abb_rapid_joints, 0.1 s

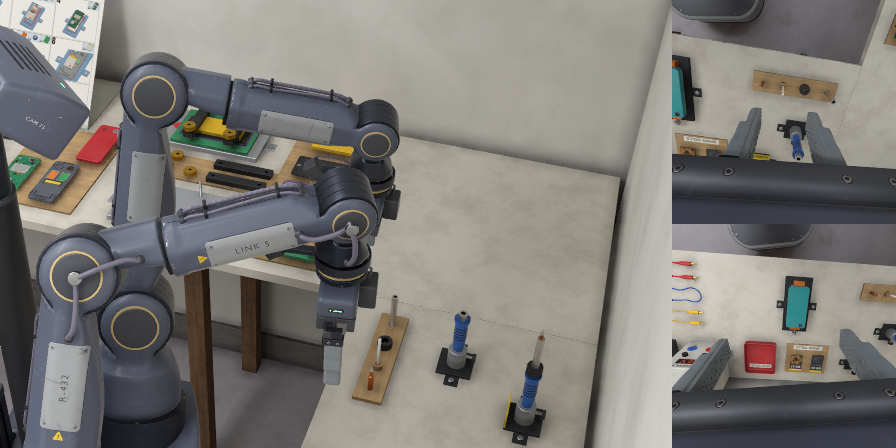R joints 94 -50 100 68 30 103 16, 375 49 1163, 0 0 -100, 0 100 0, 110. L joints 13 4 4 93 -20 81 -11, 386 355 1065, -1 0 -100, 8 100 0, 44. Torso joints 474. Base. Camera 452 -968 2181, -7 78 -63, 99 12 4
T_ROB_R: MoveAbsJ [94.4,-49.8,100.2,67.9,29.7,102.6,15.6], vmax, fine, tool0;
T_ROB_R: g_MoveTo 110.0;
T_ROB_L: MoveAbsJ [12.8,3.6,4.0,93.3,-20.4,81.0,-10.7], vmax, fine, tool0;
T_ROB_L: g_MoveTo 44.3;
Set_torso [473.9];
Set_base [0.0,0.0,0.0];

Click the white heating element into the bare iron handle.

T_ROB_R: MoveAbsJ [94.4,-49.8,100.2,67.9,29.7,102.7,15.6], vmax, fine, tool0;
T_ROB_L: MoveAbsJ [13.3,9.3,3.5,95.9,-21.2,72.3,-10.6], vmax, fine, tool0;
T_ROB_L: g_MoveTo 29.7;
